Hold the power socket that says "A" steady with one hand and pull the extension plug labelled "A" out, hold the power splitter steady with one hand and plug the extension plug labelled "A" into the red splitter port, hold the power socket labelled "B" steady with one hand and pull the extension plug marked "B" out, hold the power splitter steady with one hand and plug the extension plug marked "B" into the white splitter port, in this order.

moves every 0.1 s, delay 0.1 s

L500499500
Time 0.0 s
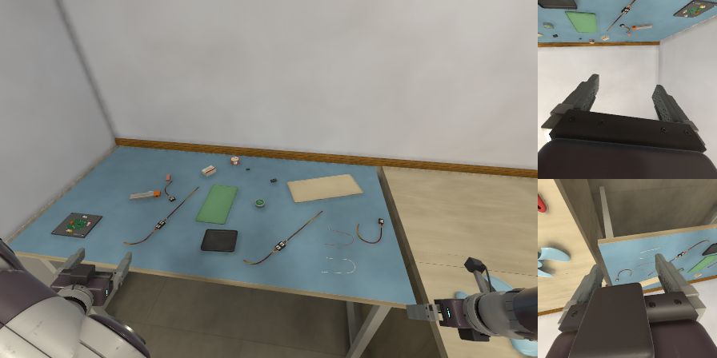C538 R596654317488590542401488497094e574546267 L401636343485529594403476493094e428552280

B500502498
B500508492
R500499499 B500516484
B500524476
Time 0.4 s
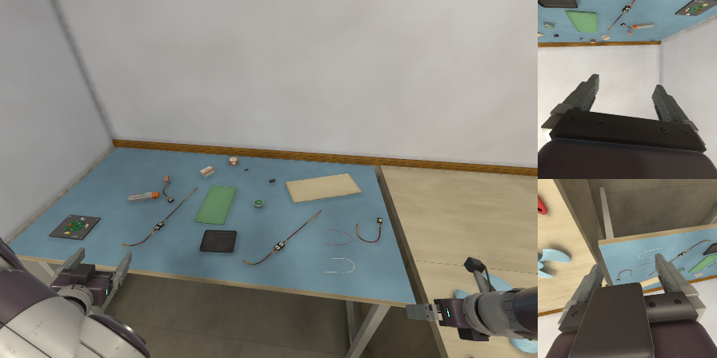C538 R595655318487590542401487497094e574546268 L401635343485529594403475493094e427552279

B500531468
B501538460
B501545454
L500500500 B502551447
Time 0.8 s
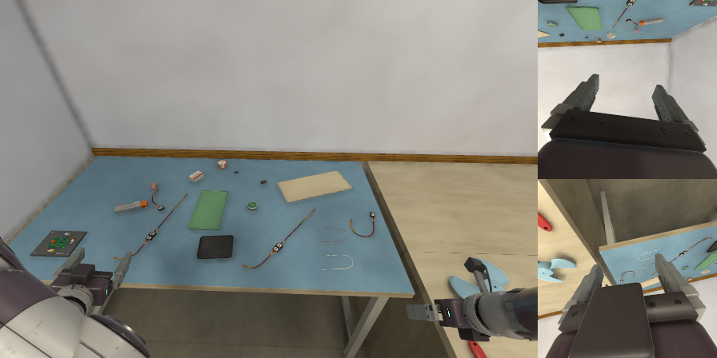C538 R595654318488590542401488497094e576546268 L401635343485529594403476493094e429552278

B502556442
B502561438
B503565433
B503568430
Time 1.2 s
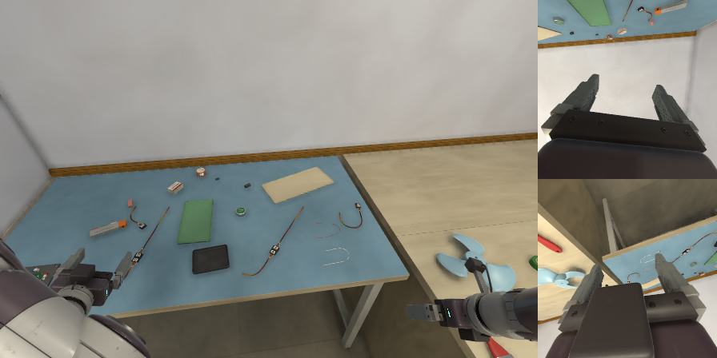C538 R595655318488590542401488497094e577546269 L401635343485529594403476493094e430552278

B503570428
B504571427
B504572426
B503571427
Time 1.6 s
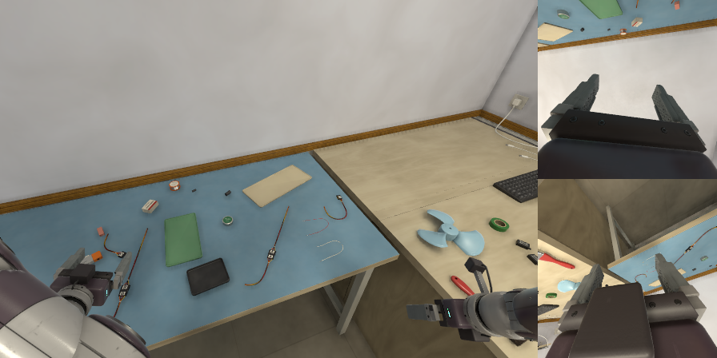C538 R596654318488590542401488497094e577546269 L401635343485529594403476493094e431552278

B503568429
B503566431
B503564434
B503559440
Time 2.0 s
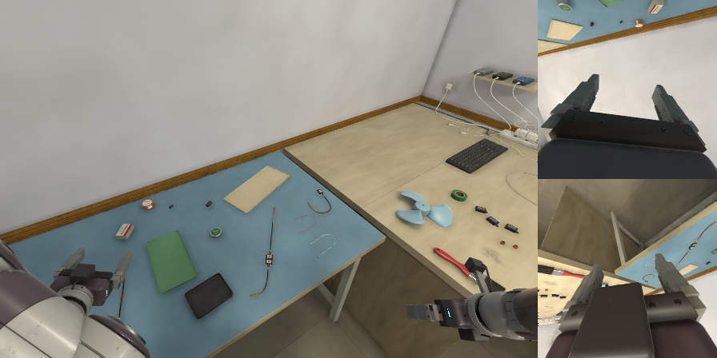C538 R596654318488590542401488497094e577546268 L401636343485529594403476493094e431552278

B502555444
B501549450
B501543455
B501535463
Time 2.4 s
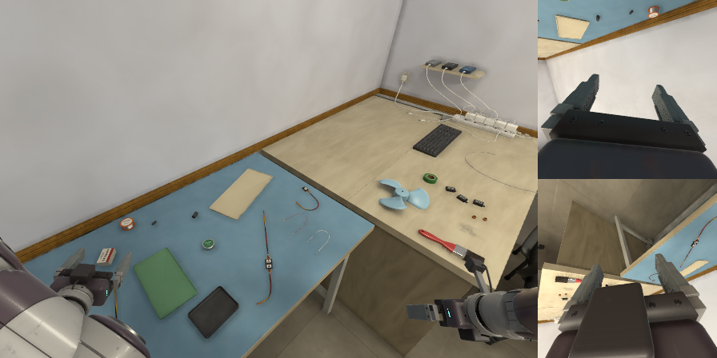C538 R596654317488590542401488497094e577546268 L402636343486530594403476493094e431552278

B501528471
B500521479
B500513486
hold
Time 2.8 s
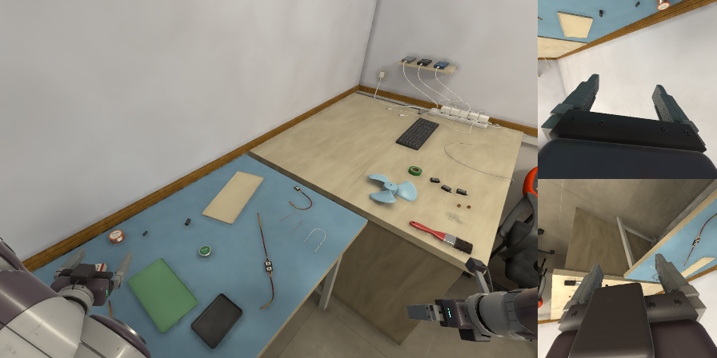C538 R596654317488590542401488497094e576546267 L402636343486530594403476493094e430552279

hold
hold
hold
hold
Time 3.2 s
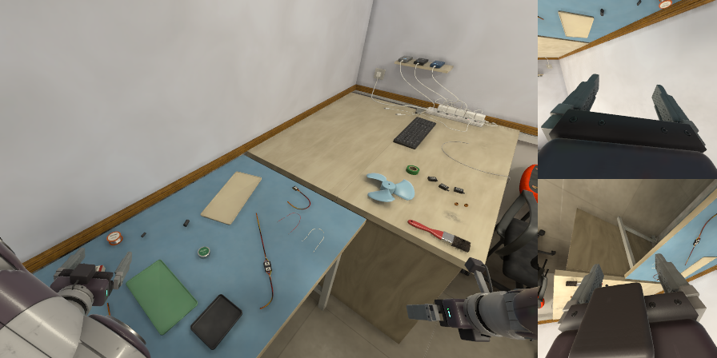C538 R595655317488590542401488497094e574546267 L401635343485529594403476493094e428552280

R497502505500494497500 L496509503494501505500
R496506511501487493500 L494518507487503511500
R493510517501479489500 L494526512480507517500
R490511522502474487487 L494529515476509522487
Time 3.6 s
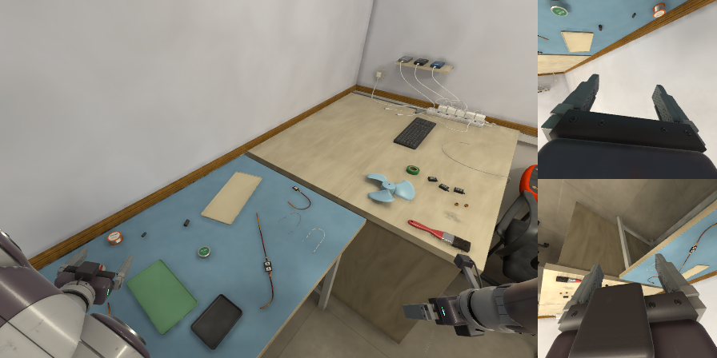C538 R594656321489591541401495484094e575547269 L400641345485540590406465500094e428552282

R487512525502471485500 L495528517475512524500
R485512526503469484480 L497525519475514524488
R482511527503467484500 L500521521477516523500
R480510527503467484488 L503517522478518523488
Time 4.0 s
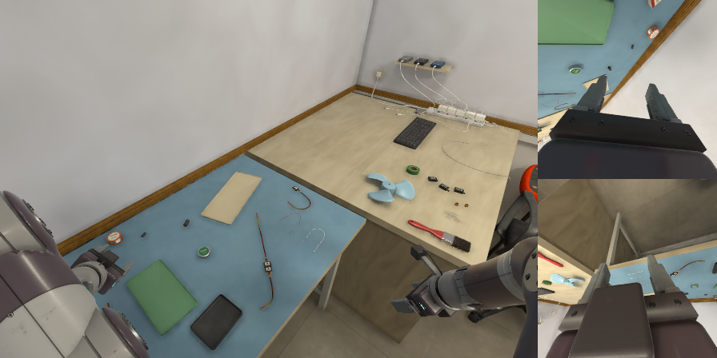C538 R588662331492592538420517443069e573552276 L398653353483565574427441534069e431553289

R478510527503467485500 L507514524480519523500
R476510527504467485487 L512511527481520521487
R473509527504467485500 L518509528482522520500
R470508526504467484500 L522508529484523519500
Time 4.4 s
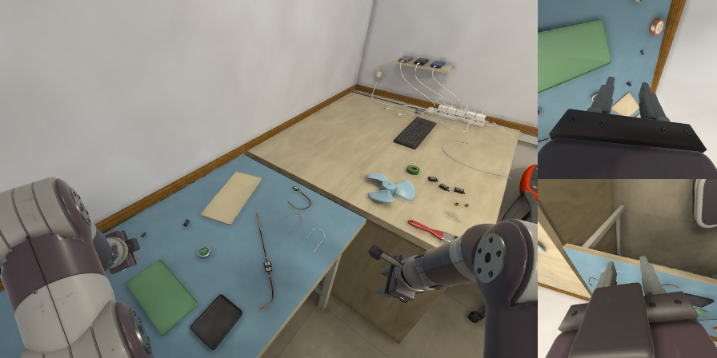C538 R578667343494592539462534414044e569557283 L401660365479579558463439570044e436556298

R468508525505466484500 L527507529485524517500
R466508524505466485500 L531507529486524515500
R464507522505467485500 L537507528487525513500
R461507521505467485500 L543507528487526512500
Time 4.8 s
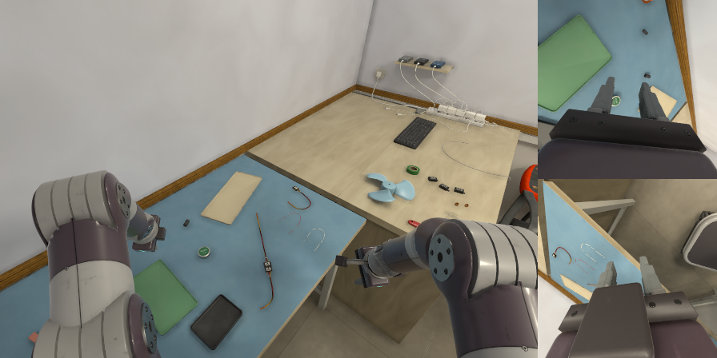C538 R564671354496591541517541411044e561563290 L414664378478586547507454588044e443560307

R460506520505467485500 L548508525487526511500
R459506518505469486500 L551509522488526509500
R458505516506470486500 L554509518488526507500
R458505513506471487500 L555510513489525505500
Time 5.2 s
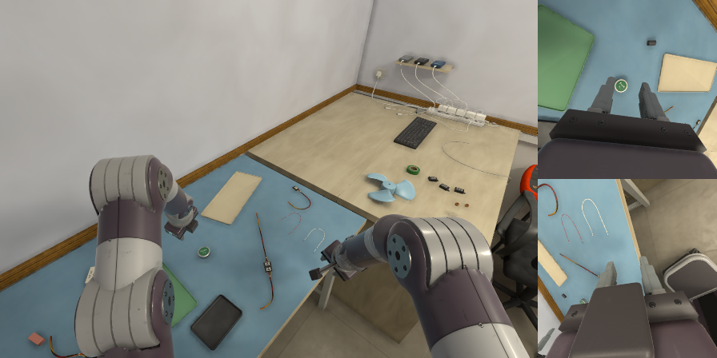C539 R547675363496589546565537433044e553567295 L435668389481591537547476585044e452561320

R458504511506472488500 L557510509489524504500
R459504509506474488500 L558511505489523503500
R460504507506475488500 L558511501489522501500
R460505506506476489500 L558512497489522499500
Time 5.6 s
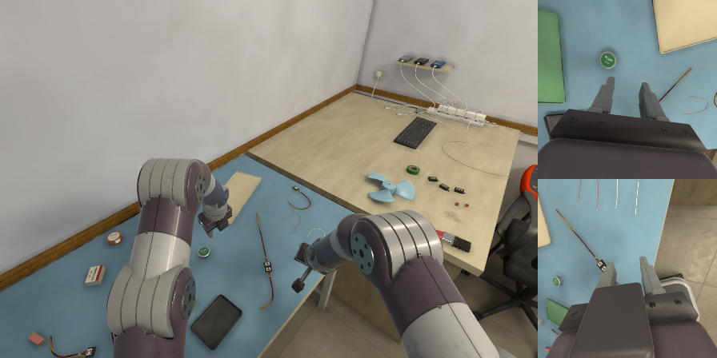C538 R529678367494586551591525468044e543570300 L459673393486596525576494565044e463567327

R461505505506477489500 L557513493489521498500
R462505503506479490500 L556514489489520498500
R463507501506480490500 L556516486489520497500
R466508500506481491500 L552517483489518496500
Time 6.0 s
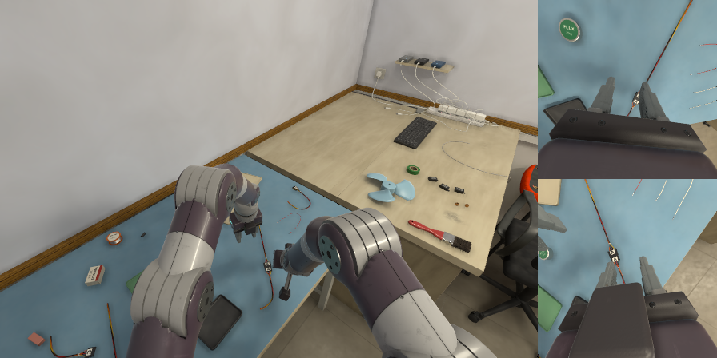C539 R513681369490583555599510502044e533574304 L484679389494599512592501538044e475574331

R474510501505486493500 L540518485491513496500
R483510501504491496500 L526518489494508496500
R492506500503495498500 L513511494497504497500
R498501499 L503503497
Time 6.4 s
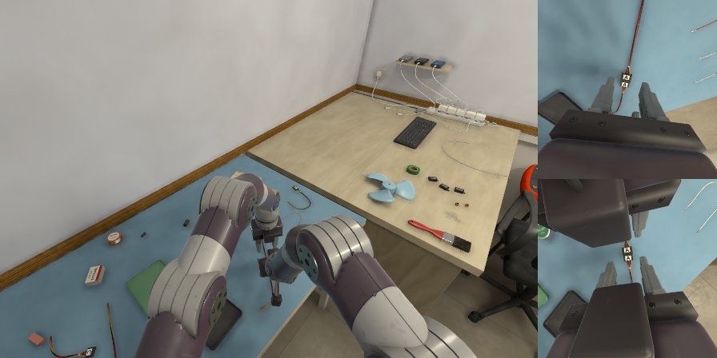C539 R503685370488580558598500520044e525579305 L500687384499600500598501521044e484582333

hold
hold
hold
hold
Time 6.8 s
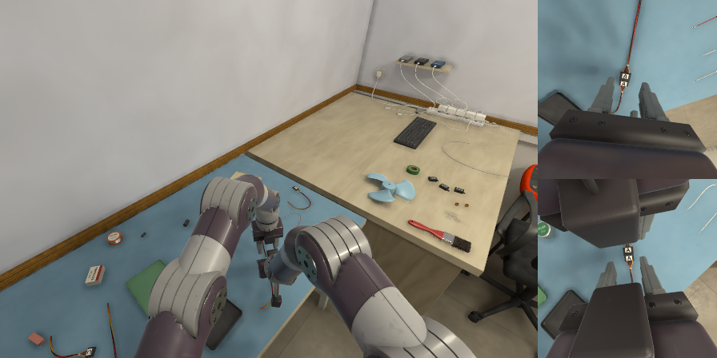C538 R503685370488580559598500521044e525580305 L500688384500600500598500521044e484583334

R501499499
R501498499 L501498499
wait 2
L500499499
hold
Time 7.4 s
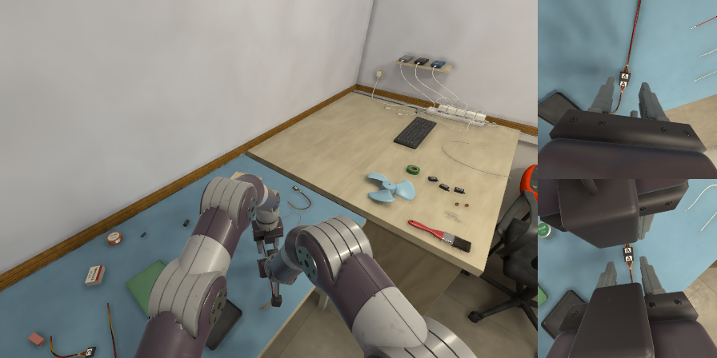C539 R503685370487580559598500521044e525579305 L500687384500600500598500521044e484583333

R500504501501501501500 L499505499
R499513504503501501500 L499516500
R498522508504501501500 L499526501
R498528511505501501500 L498533501500501501500
R498527510505501501500 L498531501
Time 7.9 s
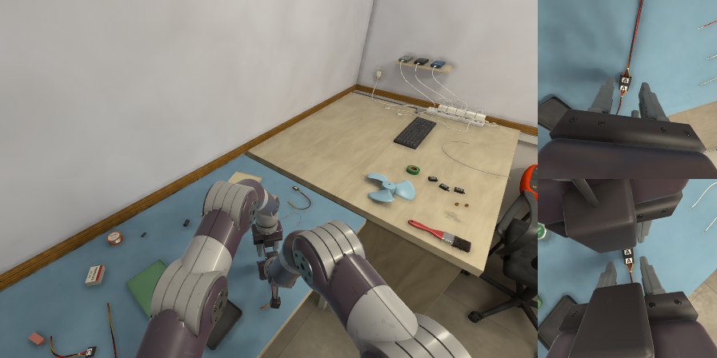C538 R502691372487578561598500520044e524585307 L500694384500600500598500521044e484588336

R499521505504501501500 L499524500
R500514500 L499516499
R500510498 L500511498
R500506499 L500506498
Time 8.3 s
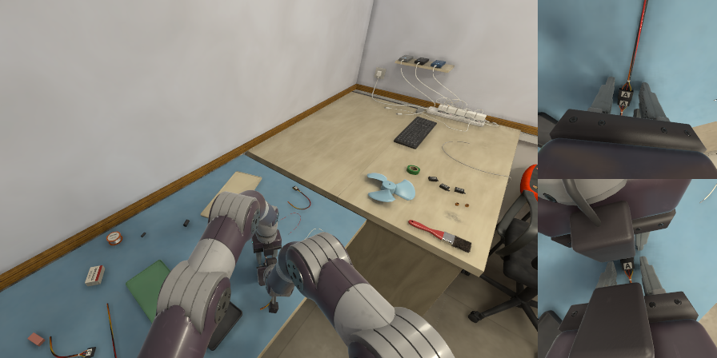C539 R502701375488575565598500518044e522596310 L499705384500600499598501520044e485597338

hold
hold
R500499503 L500499498
R499497506 L500498497
